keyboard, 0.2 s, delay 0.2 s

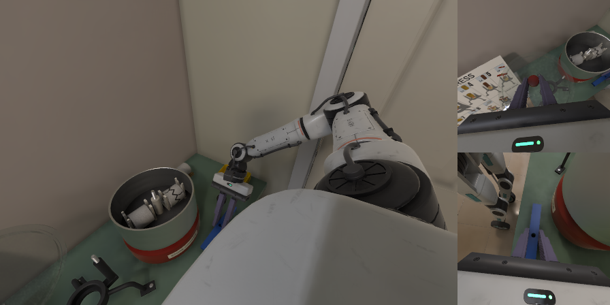R -29 578 363, -28 85 -45, -85 0 53, 25. L -366 280 82, -33 80 50, 83 0 55, 28. Base. Camera 598, 0 60 80, 100 0 0

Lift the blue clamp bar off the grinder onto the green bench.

R> z38 L> x28
